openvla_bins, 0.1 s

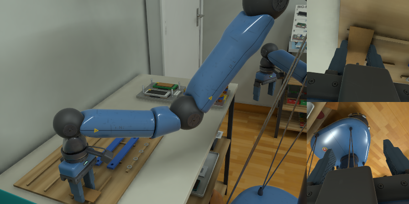R 546 -33 1312, 6 90 44, 86 -27 43, 94. L -194 252 747, 6 90 44, 39 -42 82, 39. Base. Camera 567, -6 -90 -44

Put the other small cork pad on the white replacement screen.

128 128 128 128 128 128 255 128 120 126 128 128 128 93 128 128 128
